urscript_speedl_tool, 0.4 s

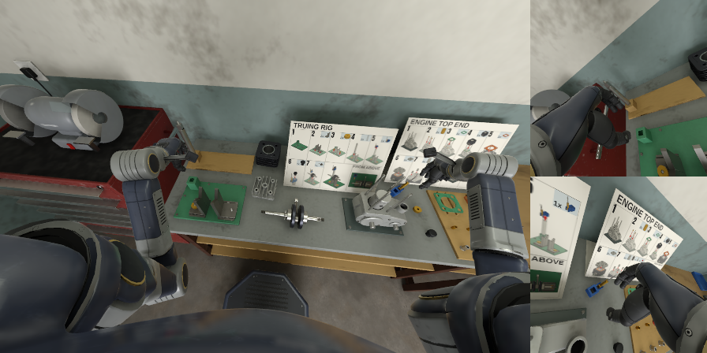R 586 545 359, 0 100 0, 59 0 81, 48, tips 15 16 124, 24 78 125, 6 78 125, -10 40 66, -22 39 59. L -284 471 392, -5 97 23, 15 23 -96, 46, tips 15 -16 125, 23 -77 126, 7 -78 125, -10 -40 66, -22 -39 60. Base. Camera 730, 0 82 57, 100 0 0

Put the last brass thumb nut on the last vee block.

speedl(in_tool([-0.169, 0.041, 0.153, -0.01, 0.01, 0.31]), a=5) # right
rq_move(127) # right
set_thumb([0.000, 0.000, 0.000]) # right
set_index([0.000, 0.000, 0.000]) # right
set_middle([0.000, 0.000, 0.000]) # right
set_ring([0.000, 0.000, 0.000]) # right
set_little([0.000, 0.000, 0.000]) # right
speedl(in_tool([0.000, 0.000, 0.000, 0.00, 0.00, 0.00]), a=5) # left
rq_move(132) # left
set_thumb([0.000, 0.000, 0.000]) # left
set_index([0.000, 0.000, 0.000]) # left
set_middle([0.000, 0.000, 0.000]) # left
set_ring([0.000, 0.000, 0.000]) # left
set_little([0.000, 0.000, 0.000]) # left
set_base([0.000, 0.000, 0.000])
